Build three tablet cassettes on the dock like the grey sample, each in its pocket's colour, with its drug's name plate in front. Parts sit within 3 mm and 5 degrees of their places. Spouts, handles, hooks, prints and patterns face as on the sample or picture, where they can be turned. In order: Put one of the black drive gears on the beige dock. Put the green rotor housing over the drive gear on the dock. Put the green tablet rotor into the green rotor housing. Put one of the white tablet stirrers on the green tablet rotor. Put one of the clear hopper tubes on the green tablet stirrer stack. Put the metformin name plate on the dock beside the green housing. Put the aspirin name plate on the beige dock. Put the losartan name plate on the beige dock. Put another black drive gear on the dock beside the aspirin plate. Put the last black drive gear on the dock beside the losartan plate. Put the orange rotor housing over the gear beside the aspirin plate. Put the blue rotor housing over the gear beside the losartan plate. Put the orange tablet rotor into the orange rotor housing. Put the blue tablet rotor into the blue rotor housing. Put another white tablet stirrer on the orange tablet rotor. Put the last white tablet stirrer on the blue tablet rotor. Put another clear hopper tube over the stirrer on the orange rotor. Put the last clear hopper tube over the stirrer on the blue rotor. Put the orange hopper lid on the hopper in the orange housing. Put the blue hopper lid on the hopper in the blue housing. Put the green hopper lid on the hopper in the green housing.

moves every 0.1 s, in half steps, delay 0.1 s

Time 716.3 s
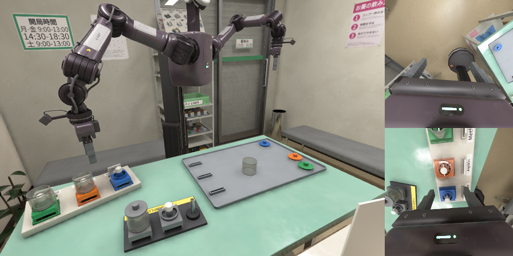C520 R414573393500600500440500580072e423459454 L629522562500600500463500407110e579444616

R570510575e532434512
R572514574e559418483
R576514574e561432477
R579514570e549454481
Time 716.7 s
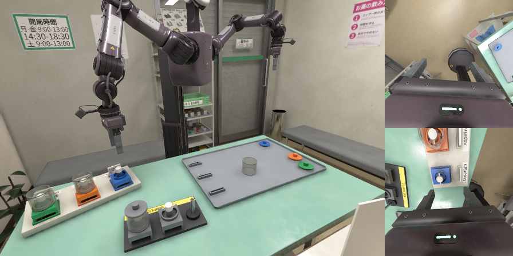C520 R430576409499600500440500580072e432444454 L629522561500600500463500407110e579444616

R580514565e540470482
R583514561e524484486
R584516556
R589516551
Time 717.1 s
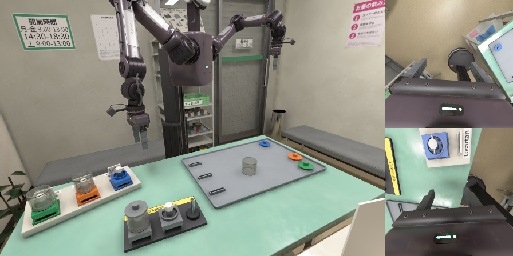C520 R449579422500600500440500580072e438440451 L629522562500600500463500407110e579444616

R594516543
R595516538
R596516531
R599516524
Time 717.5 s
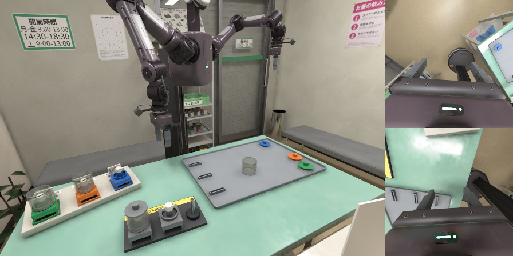C520 R470583430500600500440500580072e439446442 L629522562500600500463500407110e579444616

R599516517
R601516512e518572426
R602514506e522584425
R601514500
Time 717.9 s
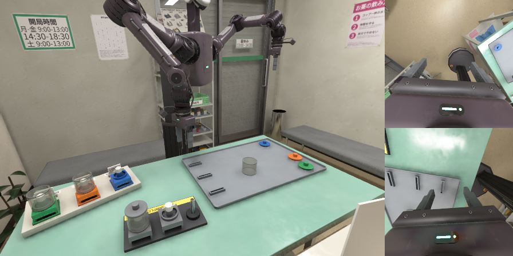C520 R493587433500600500440500580072e443461427 L629522562500600500463500407110e579444617

R602516493
R601514488
R600514482
R598514479
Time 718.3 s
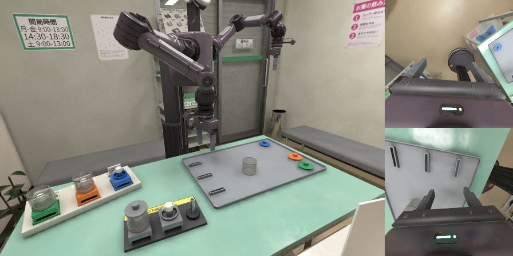C520 R513590430500600500440500580072e451476416 L629522562500600500463500407110e579444617

R596512475
R595512469
R593512466
R589512466
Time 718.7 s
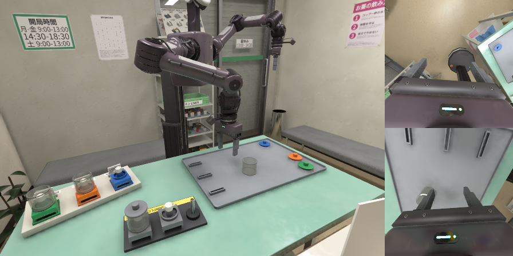C520 R535593424500600500440500580072e465495409 L629522562500600500463500407110e579444617

R575510466
R560508473
R542504481
R524500489
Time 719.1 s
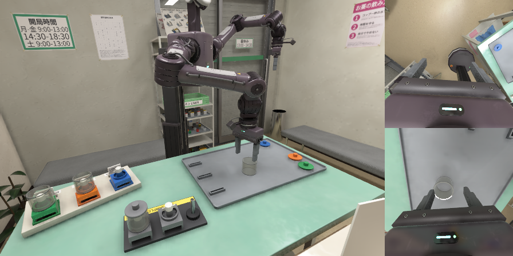C520 R551595417500600500440499580072e479507408 L629522562500600500463500407110e578444617

R509500495
hold
hold
hold
hold
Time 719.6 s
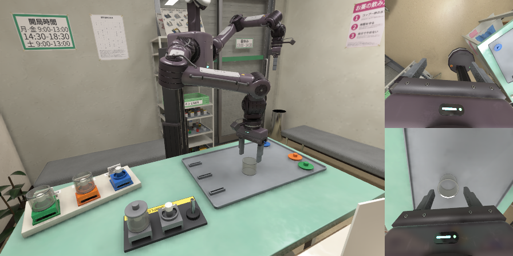C520 R553596415500600500440500580072e482509409 L629522562500600500463500407110e578444617

R498498501
R497498499
hold
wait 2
R499512503
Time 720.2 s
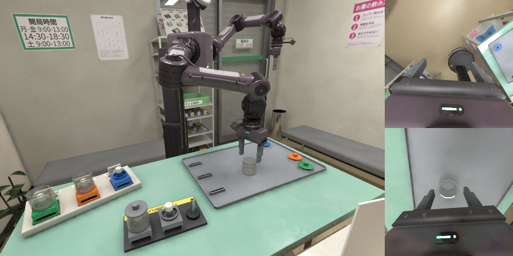C520 R553596415500600500440500580072e482509409 L629522562500600500463500407110e578444617

R498524501
R498530501
R498530501
R499524503e507504501
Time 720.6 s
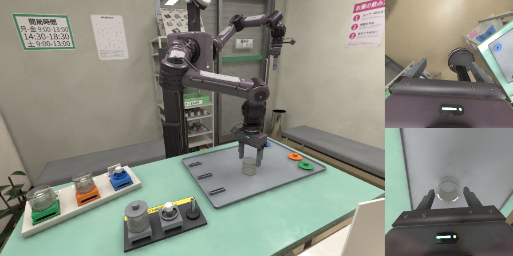C520 R553602415500600500440500580072e483511409 L629522562500600500463500407110e578444617

R498514504
R498504501
hold
hold
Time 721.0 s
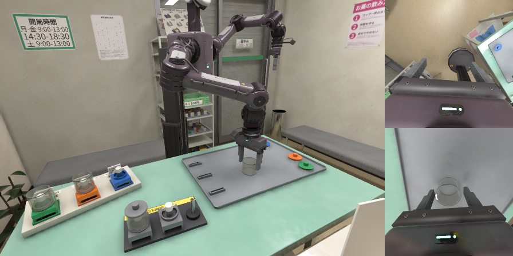C520 R553604415500600500440500580072e483511409 L629522562500600500463500407110e578444617

hold
R499498503500500500477
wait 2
R498498501
hold
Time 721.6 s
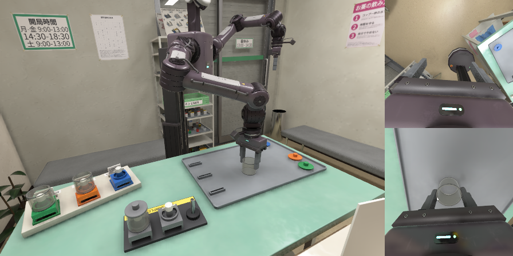C520 R553604415500600500440500580057e483511409 L629522562500600500463500407110e578444617

hold
R497490502
R494476501500500500490
R478460498
R450446494
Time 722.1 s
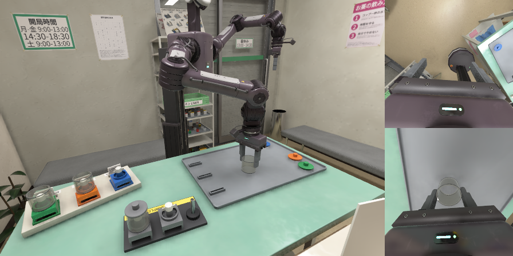C520 R552601415500600500440500580057e482510409 L629522562500600500463500407110e578444617

R423444491
R405452490
R397464489
R395474489
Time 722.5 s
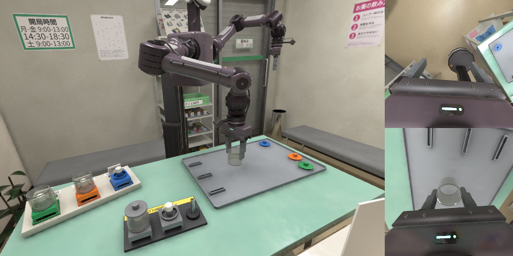C520 R534590412500600500440500580056e468497409 L629521562500600500463500407110e578444617

R395480486
R395484486
R394484487e443418546
R392484488e445426552
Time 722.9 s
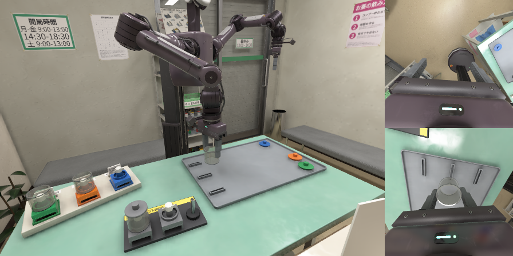C520 R511586409500600500440500580056e452477415 L629522562500600500463500407110e579444617

R392484488
R394484487
R394484487
R394484487
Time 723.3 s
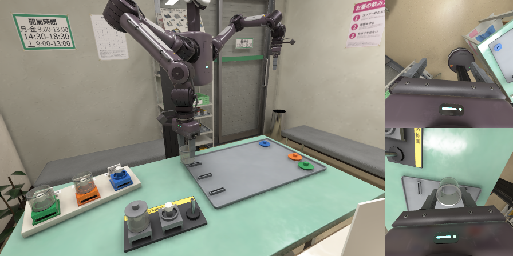C520 R485582405500600500440500580056e440458431 L629521562500600500463500407110e579444617

R392484488
R392484488
R391484486
R394484487e487480537
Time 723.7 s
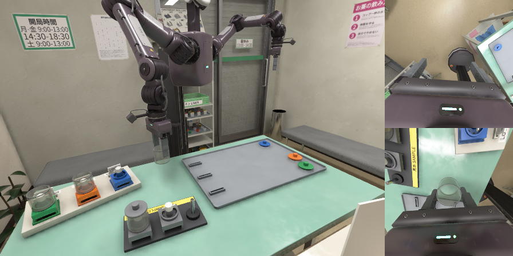C520 R464580403500600500440500580056e437451439 L629522562500600500463500407110e579444617

R394486487
R394486487
R392492488
R394502487
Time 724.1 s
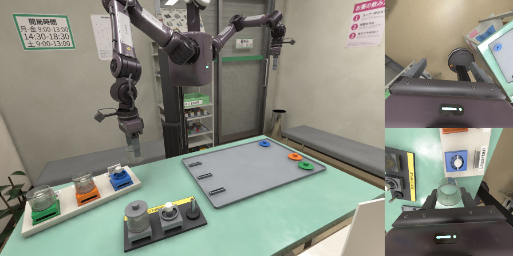C520 R440577399500600500440500580056e435447446 L629521562500600500463500407110e579444616

R418522489
R459548496
R488554500
R498536501
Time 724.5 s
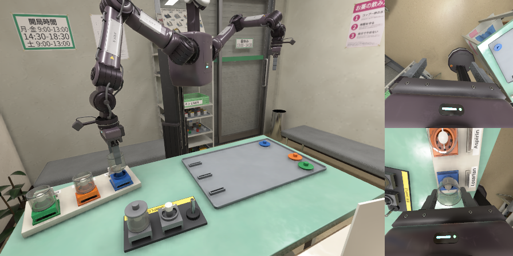C520 R426584397500600501440500580056e433452443 L629521562500600500463500407110e579444616

R500518504
R500508504
hold
hold
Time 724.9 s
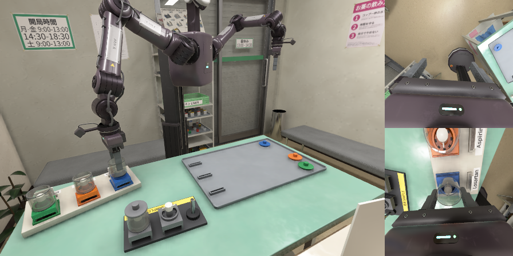C520 R426588397500600500440500580056e433456441 L629522562500600500463500407110e579444616

hold
hold
R501500502
R503504501499500498500
R503508501
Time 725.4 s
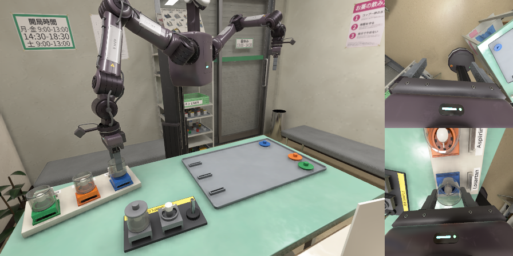C520 R426588397500600500440500580056e433456441 L629522561500600500463500407110e579444616

R501508502
R499508503
R499508503
R499508503
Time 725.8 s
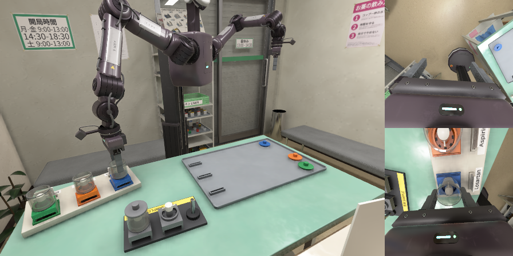C520 R427590397500600500440500580056e432457440 L629522562500600500463500407110e579444616

R499510503
R501510502
R500512500
R500514500
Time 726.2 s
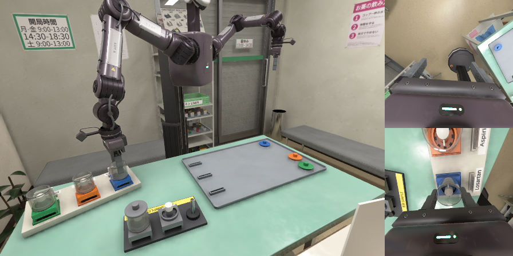C520 R427592397500600500440500580056e432458439 L629522562500600500463500407110e579444616

hold
hold
hold
R500506500499500498511
R501500502
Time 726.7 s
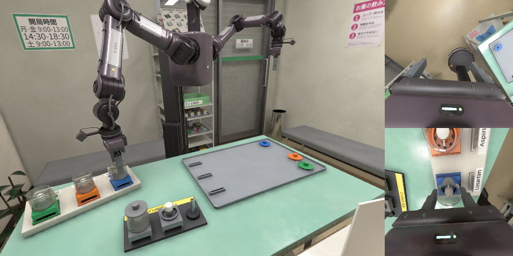C520 R427592397500600500440500580056e433458438 L629522562500600500463500407110e579444616

hold
hold
R499496503
R499494503500500500500
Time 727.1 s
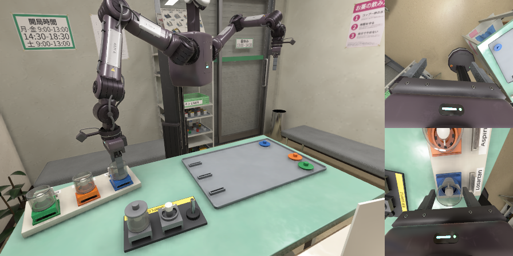C520 R427592397500600500440500580067e433458439 L629521561500600500463500407110e579444616

R499482503
R499464503e497480520
R498436504
R505414504
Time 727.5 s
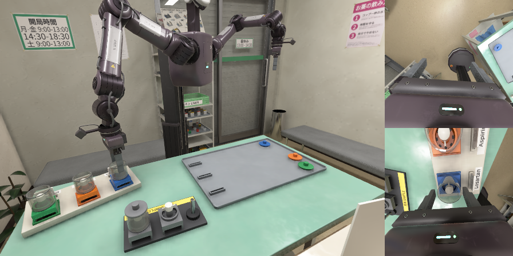C520 R427586397500600500440500580067e433453443 L629522561500600500463500407110e579445616

R535418512
R568440519
R591474522
R601502523
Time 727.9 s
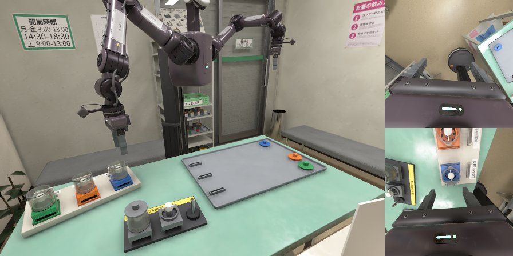C520 R435572399500600500440500580067e435444450 L629522562500600500463500407110e579444616

R603516524
R603518524
R604516526
R605516528
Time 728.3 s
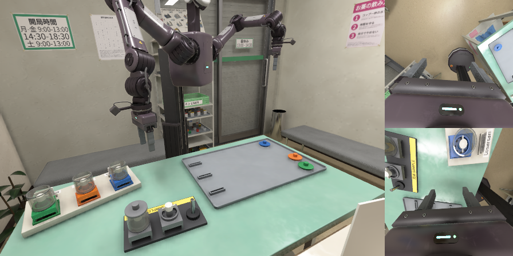C520 R461574404500600500440500580067e437446445 L629522561500600500463500407110e579444616

R604516526e507536452
R604516526
R606514525
R604516526
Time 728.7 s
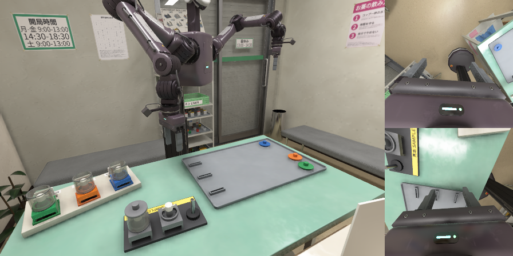C520 R481577409500600500440500580067e439452436 L629522562500600500463500407110e579444616

R604516526
R604516526
R604514526
R604514526
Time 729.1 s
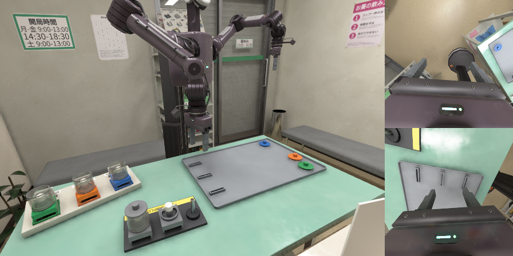C520 R505581414500600500440500580067e447465422 L629522562500600500463500407110e579444617

R603516524
R604516526
R603516527
R603516527e591610483
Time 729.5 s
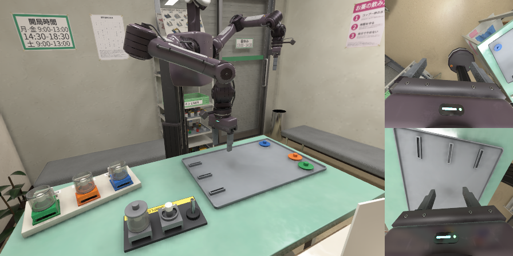C520 R531585420500600500440500580067e465494409 L629522562500600500463500407110e579444617

R604516529e605584491
R605514528e613552496
R606514525e614530502
R604514526e613516509
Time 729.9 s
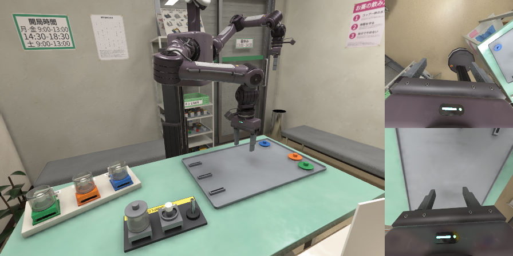C520 R552589424500600500440500580067e482506408 L629522562500600500463500407110e579444617

R603514527e615502515
R603516527e614492523
R604514526e612484531
R603514527e613478541
